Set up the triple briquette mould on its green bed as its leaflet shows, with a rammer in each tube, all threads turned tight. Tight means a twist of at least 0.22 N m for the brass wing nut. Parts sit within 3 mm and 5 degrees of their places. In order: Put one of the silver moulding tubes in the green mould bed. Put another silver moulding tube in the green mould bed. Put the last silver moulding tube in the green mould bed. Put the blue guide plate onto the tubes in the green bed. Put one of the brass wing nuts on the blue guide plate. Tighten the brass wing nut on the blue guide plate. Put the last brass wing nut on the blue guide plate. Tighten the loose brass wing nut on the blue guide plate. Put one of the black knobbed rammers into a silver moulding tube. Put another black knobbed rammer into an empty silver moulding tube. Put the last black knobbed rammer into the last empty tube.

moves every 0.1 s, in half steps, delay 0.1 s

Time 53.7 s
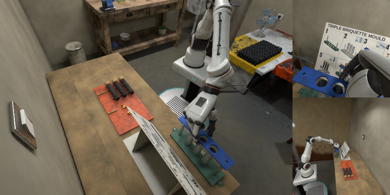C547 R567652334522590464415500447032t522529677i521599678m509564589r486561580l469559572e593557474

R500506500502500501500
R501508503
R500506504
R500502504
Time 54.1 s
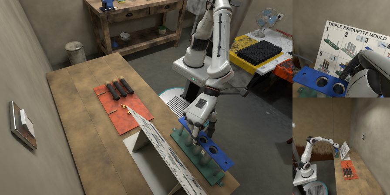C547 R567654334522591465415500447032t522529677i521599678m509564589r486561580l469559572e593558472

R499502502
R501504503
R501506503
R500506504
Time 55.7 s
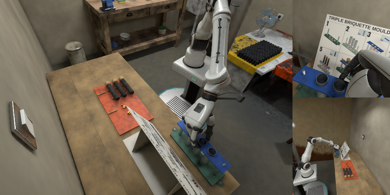C547 R567661334522591465415500447034t522527677i521601678m509564589r486561580l469559572e593560470

Rt500499500i500502500
Rt500498500i500502500
Rt500495500i500507500m500499506r500500504l501498504
Rt500497500i500506500m500499508r500498505l500498504
Rt499500500m500499508r500497509l501497505
R498494504t500505500i500496500m499499511r500497511l501498509
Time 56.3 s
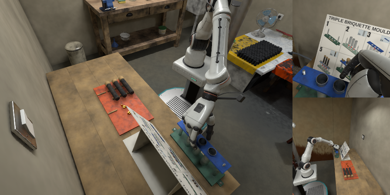C547 R567661334522591465415500447042t522522677i521608678m509563594r486560583l469557576e593560470

R495472511t500507500i500494500r500499508
R489446521500502500500t500502500i500499500
R475432533500504500500t500508499i500493499m500501500r500500499l500501500
R460438542502506501500t500502500i500498500m500500501r500500501l500500501
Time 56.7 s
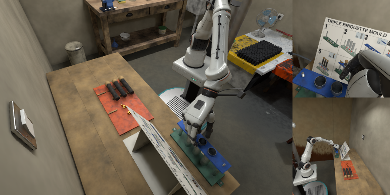C547 R565655336521591465415500447034t521528677i521605678m508561605r486557594l470555584e593558474

R441462551504512500500t500504499i500494499m501500500r500500499l501500500
R425486559504518500500t500499500i500501500m500500501r500500501l501500501
R419504563504520500500
R418508565506522502500
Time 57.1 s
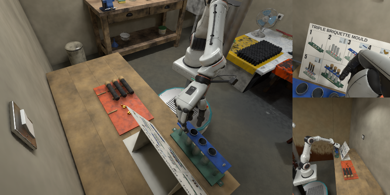C547 R553646346518592465411501455028t521532676i522601678m509561605r486557593l470555584e592554482

R421510566506522502500
R421510568506522501500
R422512569506522501500
R425514568507522503500
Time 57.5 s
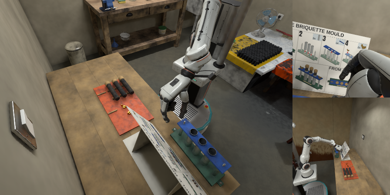C547 R535649360513593465405502470030t521531676i522603678m509562605r486557594l470556585e590552487

R425514568507522503500
R425516568506522502500
R422520569506522502500
R424520565506522502500
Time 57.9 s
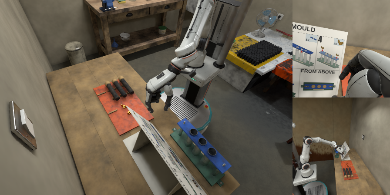C547 R518652375507594467401502486030t521531676i522603678m509562605r486557594l470556585e588551490

R424522565506522502500
R423524567505522504500
R423522567505520504500
R422522565506520502500
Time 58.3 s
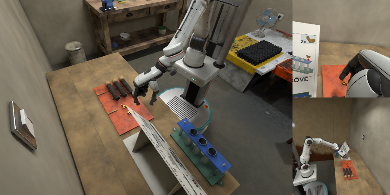C547 R500657389501595470400501502030t521531676i522603678m509562605r486557594l470556585e584552491

R420522564506520502500
R420522564504520502500
R425528559504520502500
R432540551504518502500
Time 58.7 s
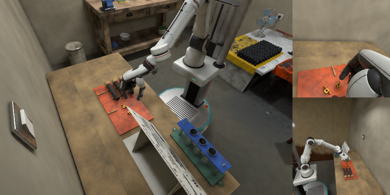C547 R483663403496596473401501517030t521531676i522603678m509562605r486557594l470556585e578554490

R453552528503512503500
R480556500
R497538492
hold
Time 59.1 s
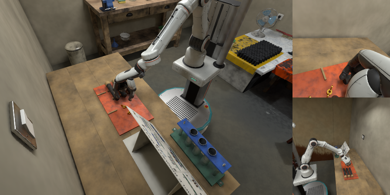C547 R472673410494597475403500525030t521531676i522603678m509562605r486557594l470556585e570558485

hold
hold
hold
hold
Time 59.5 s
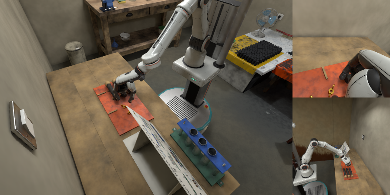C547 R472675409493597475403499525030t521531676i522603678m509562605r486557594l470556585e570558484

R502500501
R503500499
hold
hold
hold
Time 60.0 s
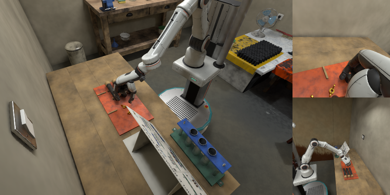C547 R472675409493597475403499525030t521531676i522603678m509562605r486557594l470556585e570558484

R498520495500504500500
R496542489500506500500
R496548489
R497534492
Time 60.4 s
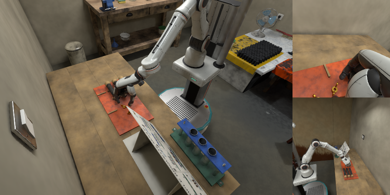C547 R472682407493597476404500528030t521531676i522603678m509562605r486557594l470556585e568561481

R500518496497500501500
hold
R501500503
hold
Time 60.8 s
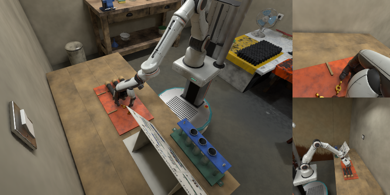C547 R471685406492596475404500528030t521531676i522603678m509562605r486557594l470556585e565563478

R501498503t500502500i500498500
Rt500504500i500496500
R501498503
Rt500503500i500496500
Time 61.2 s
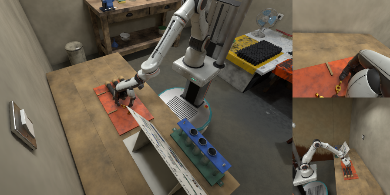C547 R471685406492596475404500528026t522534676i522600678m509562605r486557594l470556585e566563478

Rt500503500i499496500
Rt500503500i499496500
Rt500503500i500495500
Rt500499500i500498500
Rt500506499i501492498m500500498r500500498l500500498
Rt501514497i502486496m500500495r500500496l500500496
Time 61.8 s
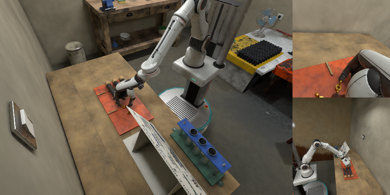C547 R471685406492596475404500528022t522536677i522597679m509562605r486557594l470556585e565563478

Rt501519495i502482495r500500496l501500496
Ri502484496m500500495r500500496l501501496
Ri502483496m500500496r500500496l501501496
Rm500500496r500500496
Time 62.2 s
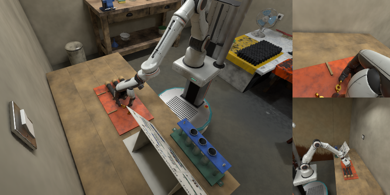C547 R471685406492596475404500528019t521537676i522595678m509562599r486557589l470556580e565563478

Ri502482495m500500496r500501496l500501497
R501494503t502517496m500500496r500501496l500501497
R501470503m500500496r500501496l500501497
R504442500m500501496r499501496l500501497
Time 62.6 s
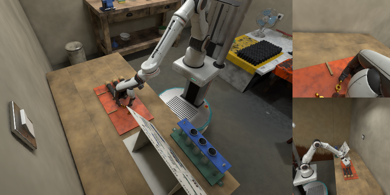C547 R471685406492596475404500528019t522538676i522595678m509562594r486558584l470558576e566563478

R521428487500498500500
R544432473503494499500m500502498r499502498l500501498
R565446460503492499500
R579458453502492501500
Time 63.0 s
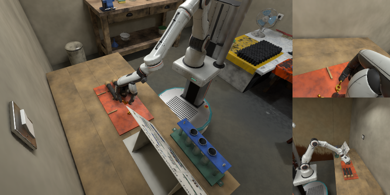C547 R476672403492597475404499526020t522538676i522595678m509563590r486559580l469559573e572558482

R586464452501490498500r500502499
R587462448501490498500
R585462449501490498500
R586462448502490496500
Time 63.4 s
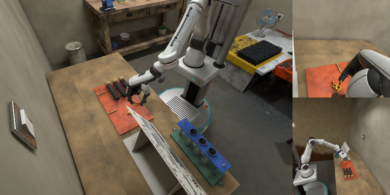C547 R494663393493597476402498520020t522538676i522595678m509564589r486561579l469559572e580555484

R587462450500488496500
R587464450499488497500
R587466450499488497500
R586466452499488497500
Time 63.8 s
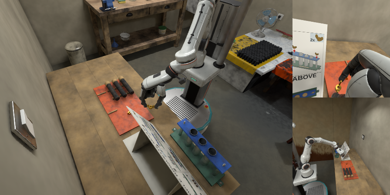C547 R513655381496597475401499513020t522538676i522595678m509564589r486561579l469559572e587553485

R587466455499490497500
R588466453498490499500
R589466451498488499500
R586468452499488497500
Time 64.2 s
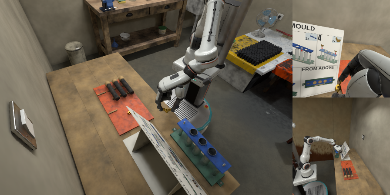C547 R532648370498597475400499505020t522538676i522595678m509564589r486561579l469559572e592553484

R577482457499488497500
R568504464498490499500
R539530480
R511540494
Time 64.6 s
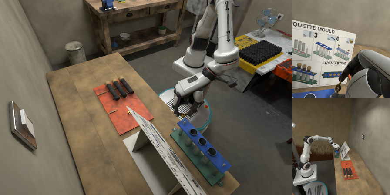C547 R550645360500597475400499497020t522538676i522595678m509564589r486561579l469559572e595554481

R499530502499498497500
R498508504
hold
hold
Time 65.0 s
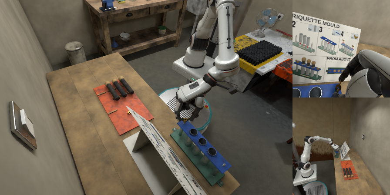C547 R551651359501597474400500496020t522538676i522595678m509564589r486561579l469559572e595555478

hold
hold
hold
R498496504
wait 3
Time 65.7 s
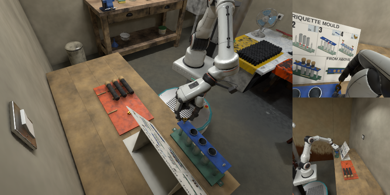C547 R551651359501597474400500496020t522538676i522595678m509564589r486561579l469559572e595555479

R503502503
R505508504
R503508503
R501504503
R499504502
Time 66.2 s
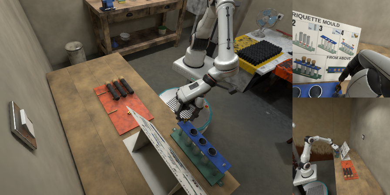C547 R552652360501597474400500496020t522538676i522595678m509564589r486561579l469559572e595555478

R499506502
hold
hold
hold
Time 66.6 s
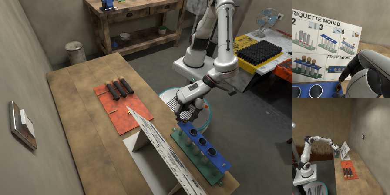C547 R551654359501597474400500496020t522538676i522595678m509564589r486561579l469559572e595555478

R501502503
R501508503
R501510503
R499506502
hold
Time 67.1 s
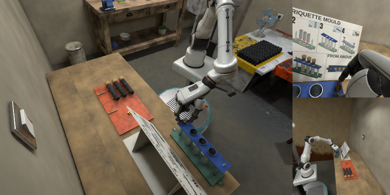C547 R552655359501597474400500496020t522538676i521595678m509564589r486561579l469559572e595556477

R501500503
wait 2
Rt500509498i501491498
Rt500499500i500499500
Ri500501500
Rt500498500i500501500
Rt500498500i500501500
Rt500497500i500502500
Rt500496500i500505500m500498506r500498505l501498505
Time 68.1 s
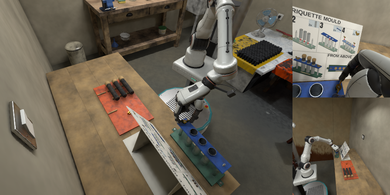C547 R552656359501597474400500496025t522535676i521598678m509564589r486561579l469559572e595556477

Rm500499508l500498504
Rt500497501m500500508r500498509l501498508
Rm500500508r500498507l501499504
Rm500499507r500500505
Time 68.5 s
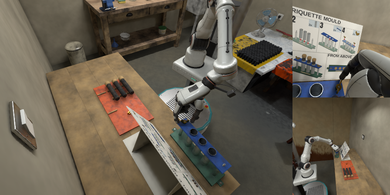C547 R552656359501597474400500496031t521531677i521603678m509563598r486558588l469556579e595556477

Rm500499505r500500503l500500502
Rr500500503
Rm500500502l500500502
Rr500499502l500500502
R504496495l501500502
